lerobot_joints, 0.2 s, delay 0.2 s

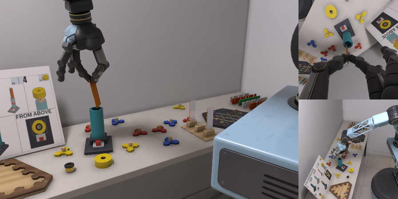R joints -51 36 -54 110 23 38 -34, 708 39 260, 19 -23 -95, 92 39 9, 0, tips 0 -12 175, 30 95 176, 0 9 178, -30 95 176. Torso joints 484. Camera 39 507 424, 64 -71 -30, -75 -66 -2
{"j1.pos": -50.7, "j2.pos": 35.8, "j3.pos": -53.9, "j4.pos": 110.5, "j5.pos": 23.3, "j6.pos": 38.1, "j7.pos": -34.4, "grip.pos": 0, "thumb_x.pos": 0.0, "thumb_y.pos": -12.2, "thumb_z.pos": 175.4, "index_x.pos": 30.3, "index_y.pos": 94.8, "index_z.pos": 176.0, "middle_x.pos": 0.0, "middle_y.pos": 8.8, "middle_z.pos": 177.6, "ring_x.pos": -30.3, "ring_y.pos": 95.0, "ring_z.pos": 176.1, "t1.pos": 483.9}

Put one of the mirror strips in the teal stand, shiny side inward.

{"j1.pos": -50.4, "j2.pos": 36.1, "j3.pos": -53.3, "j4.pos": 111.1, "j5.pos": 23.7, "j6.pos": 37.1, "j7.pos": -34.6, "grip.pos": 0, "thumb_x.pos": 0.0, "thumb_y.pos": -5.3, "thumb_z.pos": 172.0, "index_x.pos": 30.3, "index_y.pos": 94.6, "index_z.pos": 176.1, "middle_x.pos": 0.0, "middle_y.pos": -3.2, "middle_z.pos": 172.3, "ring_x.pos": -30.3, "ring_y.pos": 95.0, "ring_z.pos": 176.0, "t1.pos": 484.0}
